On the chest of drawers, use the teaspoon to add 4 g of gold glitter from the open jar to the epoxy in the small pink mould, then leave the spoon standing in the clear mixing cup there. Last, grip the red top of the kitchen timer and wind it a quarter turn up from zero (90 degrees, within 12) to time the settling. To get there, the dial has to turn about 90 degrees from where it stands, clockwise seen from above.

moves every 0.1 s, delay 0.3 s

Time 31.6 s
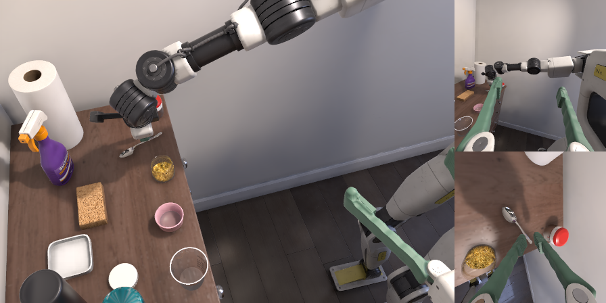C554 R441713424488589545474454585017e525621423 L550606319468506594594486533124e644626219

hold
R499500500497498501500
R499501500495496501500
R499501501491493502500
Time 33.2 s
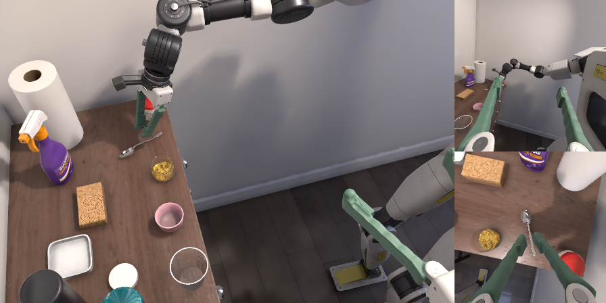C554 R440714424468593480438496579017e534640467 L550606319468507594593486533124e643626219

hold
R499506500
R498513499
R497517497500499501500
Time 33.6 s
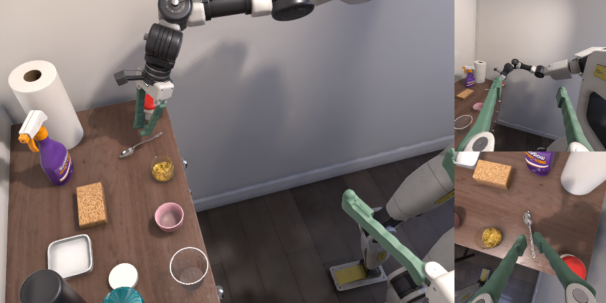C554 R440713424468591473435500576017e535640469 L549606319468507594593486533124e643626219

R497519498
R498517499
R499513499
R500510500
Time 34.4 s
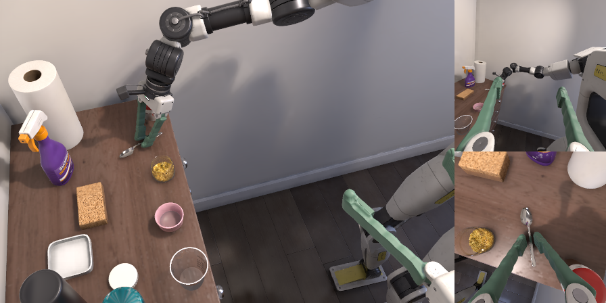C554 R438725423468591473434500575017e534641465 L550606319468507594593486533124e643626219

hold
R500501501500500500483
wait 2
R500500500
hold
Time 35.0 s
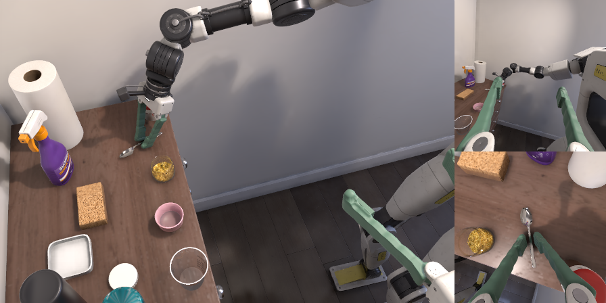C554 R438725423468591473434499575017e534641465 L550606319468507594593486533124e643626219

hold
hold
hold
R500492500501502500500
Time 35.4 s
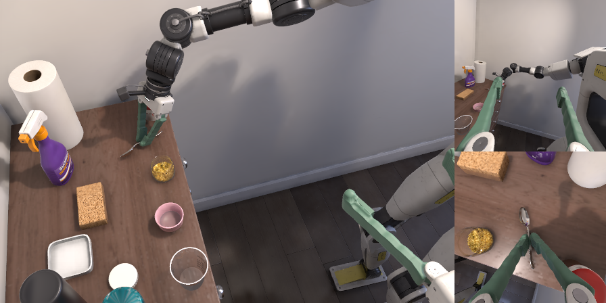C554 R438725423468591473434499575000e534641465 L550606319468507594593486533124e643626219

R499485501503504501500
R498488501507510502500e508510500
R498495500510517503500
R499499500513520505500
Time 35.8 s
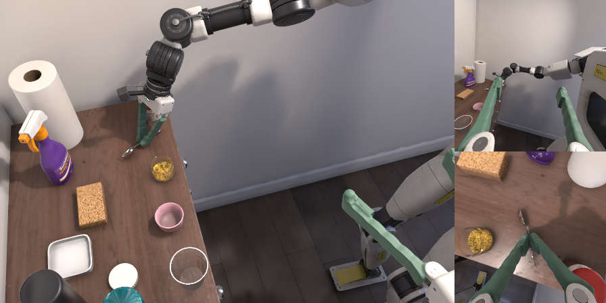C554 R438724423467591474435499576001e535642465 L549606319468507594593486533124e643626219

R498499500514521506500
R499499500514521505500
R499498501514521505500
R499498501514521505500
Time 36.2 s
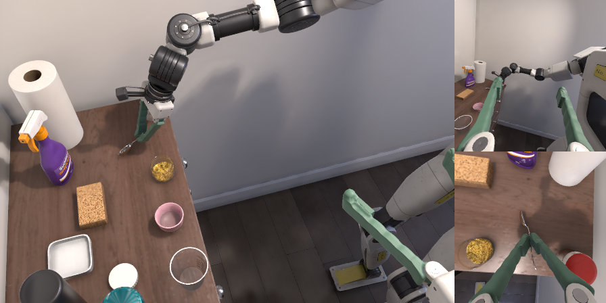C554 R438721424461592490450488586001e538646464 L550606319468507594593486533124e643626219

R500498501514521505500
R500501500511516504500
R500504500508511503500
R500506501
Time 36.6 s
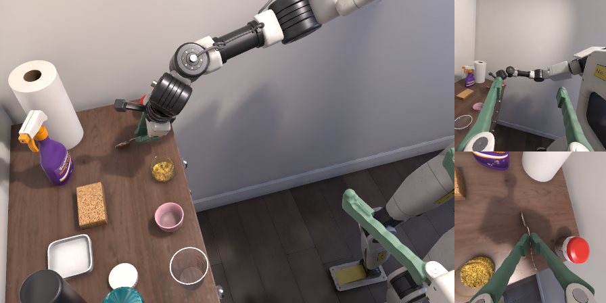C554 R437721424457586526485464592001e536646454 L550606319468507594593486533124e643626219

R499507501
R500505501500500500500
hold
R500500499
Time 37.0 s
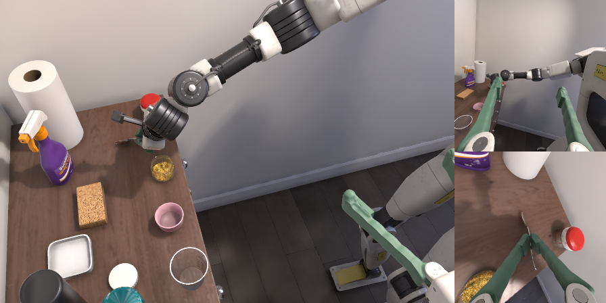C554 R437722424459580544503453588001e533643443 L549606319468507594593486533124e643626219

hold
R500500500500500500510
hold
hold
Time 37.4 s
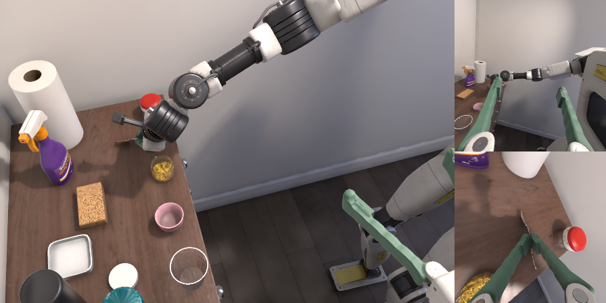C554 R437723425459580544503453588001e533643442 L550606319468507594593486533124e643626219

hold
hold
hold
hold
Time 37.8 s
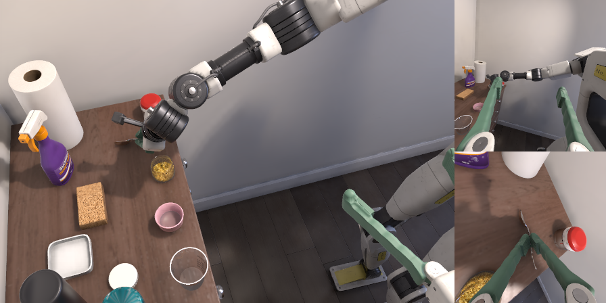C554 R437723425459580544503453588001e533643442 L550606319468507594593486533124e643626219

hold
R500499499
R500494498499499500500
R500489498497497500500
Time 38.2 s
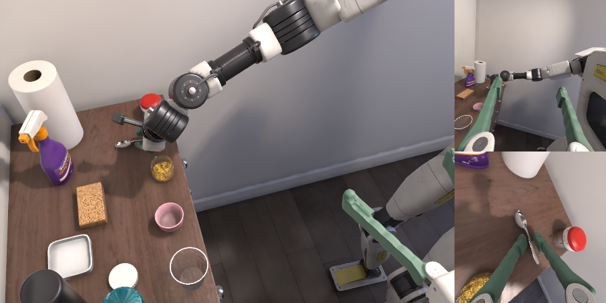C554 R437723425459580544503453588016e533643442 L550606319468507594593486533124e643626219

R501491500491492499500
R501496501485487498500
R501499502482485498500
R500499501480484498500e517514529
